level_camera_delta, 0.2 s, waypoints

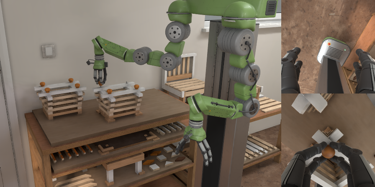R -257 531 1760, 1 100 0, 25 0 97, 5, tips 19 -10 146, 18 11 146, -18 12 146, -18 -10 146. L 242 681 1114, 0 100 0, -77 0 63, 126, tips 18 74 147, 18 -74 147, -18 -74 147, -18 74 147. Base. Camera 770, 0 33 95, 100 -1 0

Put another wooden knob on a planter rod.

R500506500500500501495t499507497i503489495m503490496r503510496 L499500500 B500500500
